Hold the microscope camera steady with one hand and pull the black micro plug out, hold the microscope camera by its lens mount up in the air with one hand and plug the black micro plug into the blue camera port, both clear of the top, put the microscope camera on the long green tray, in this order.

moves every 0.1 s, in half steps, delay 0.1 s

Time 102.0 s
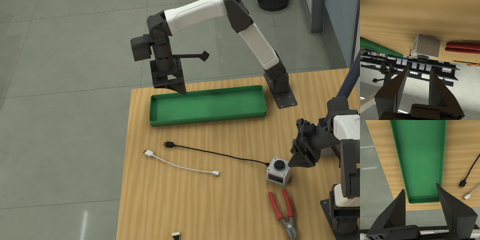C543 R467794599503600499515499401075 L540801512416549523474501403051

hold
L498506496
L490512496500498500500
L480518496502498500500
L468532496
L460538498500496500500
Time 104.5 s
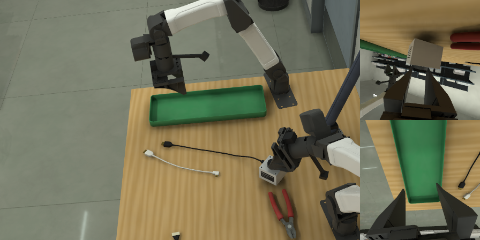C543 R467794599503600499515499401075 L526804511423551538457502410033

L426472504504556516500
L424464506506556518500
L424464502506556516500
L424466500506556514500
L422478502506556514500
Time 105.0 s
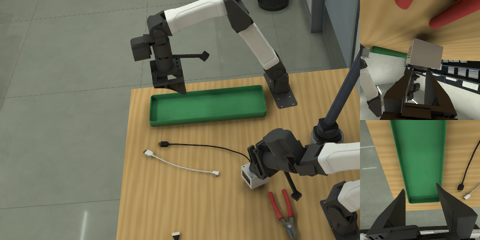C543 R467794599503600499515499401075 L514805510448552567421502438033

L426496502506554514500
L442506504506540514500
L462506504508526510500
L482502504506514504500
L494500506506508500500
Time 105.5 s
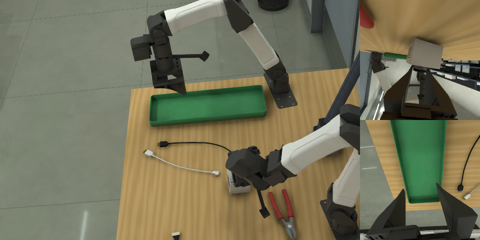C543 R467794599503600499515499401075 L504808509473551582405501468033

L500500504
L498500504502502500500
L498500502
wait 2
L496496504502502502519
L492494504502502504500
hold
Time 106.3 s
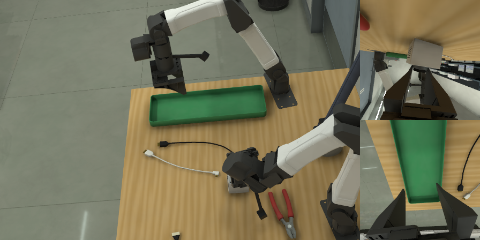C543 R467794599503600499515499401075 L503809509475550583404501471051

L494492504
L500480502502492502500
L504468500500478500500
L508466500500460502500
L510476502500446502500
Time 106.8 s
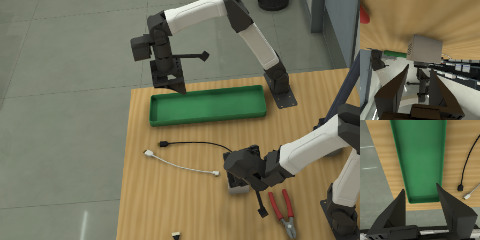C543 R467794599503600499515499401075 L503805509468549581407501462052

L512488500500436500500
L512494498500432498500
L516502494500432496500
L518506490498432496500
L514502494498432496500
